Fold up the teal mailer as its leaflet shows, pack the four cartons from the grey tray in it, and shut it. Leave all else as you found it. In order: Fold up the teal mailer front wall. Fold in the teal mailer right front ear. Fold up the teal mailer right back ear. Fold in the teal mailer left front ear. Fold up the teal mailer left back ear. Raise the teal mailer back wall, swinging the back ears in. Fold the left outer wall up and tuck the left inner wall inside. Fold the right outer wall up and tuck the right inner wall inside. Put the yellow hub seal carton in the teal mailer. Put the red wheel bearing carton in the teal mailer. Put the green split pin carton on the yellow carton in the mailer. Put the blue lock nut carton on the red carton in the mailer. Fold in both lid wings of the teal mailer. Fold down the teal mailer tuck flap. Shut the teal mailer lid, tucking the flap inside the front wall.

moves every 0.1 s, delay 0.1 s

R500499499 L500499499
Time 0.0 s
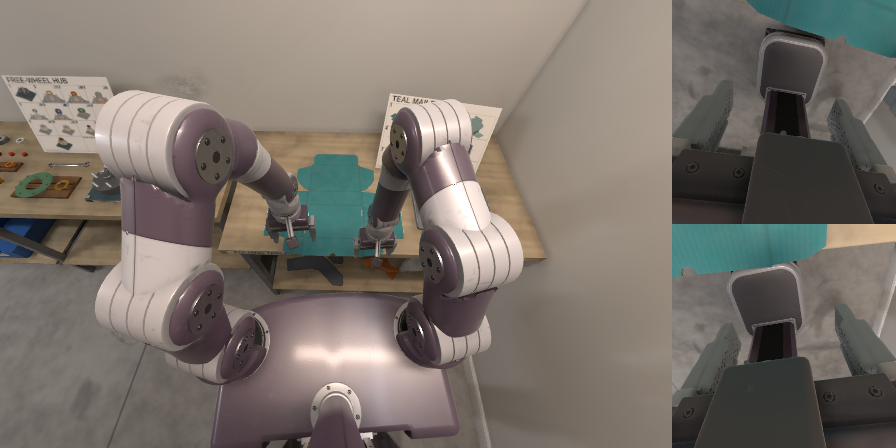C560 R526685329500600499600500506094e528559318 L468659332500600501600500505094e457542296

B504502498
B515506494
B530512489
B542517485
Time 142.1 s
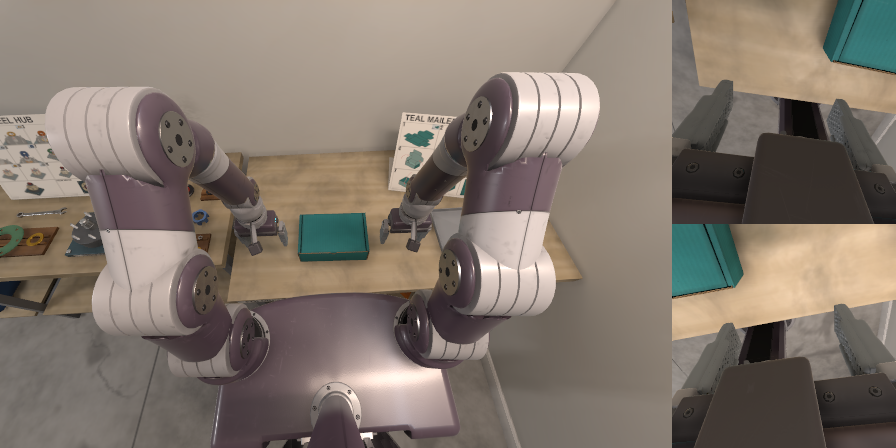C560 R543662330500600500600500504093e543541302 L448661329501600500600499504094e447541298

R500499499
R500499499
hold
R500499498
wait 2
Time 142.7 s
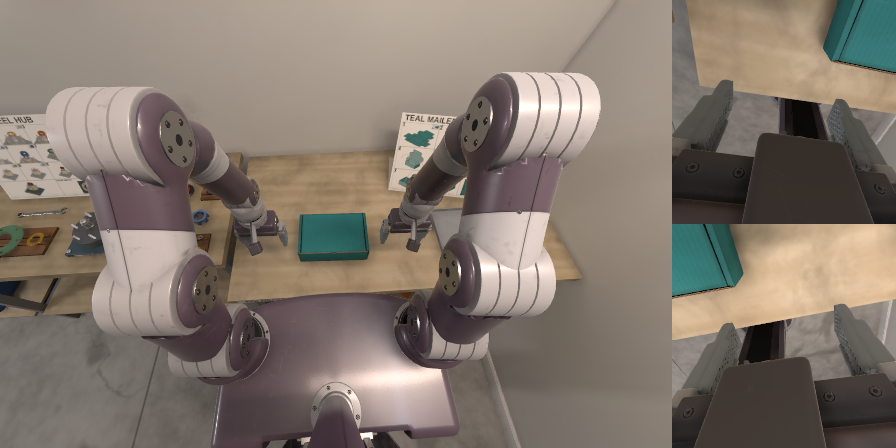C560 R543662330500600500600500504093e543541302 L448661329501600500600499504094e447541298

R500499499
hold
hold
hold
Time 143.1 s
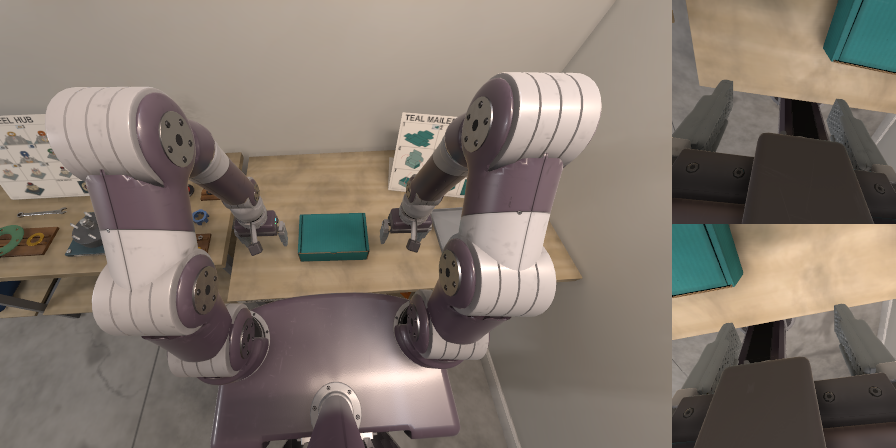C560 R543662330500600500600500504093e543540302 L448661329501600500600499504094e447541298

hold
hold
hold
hold
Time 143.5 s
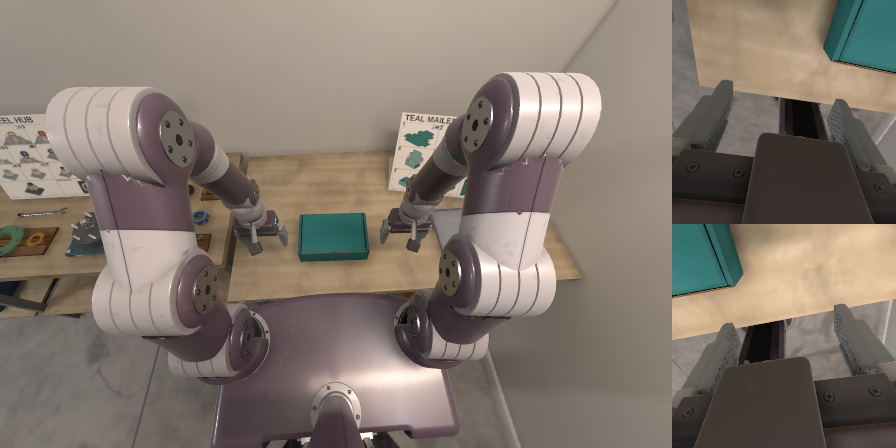C560 R543662330500600500600500504093e543540302 L448661329501600500600499504094e447541298

done
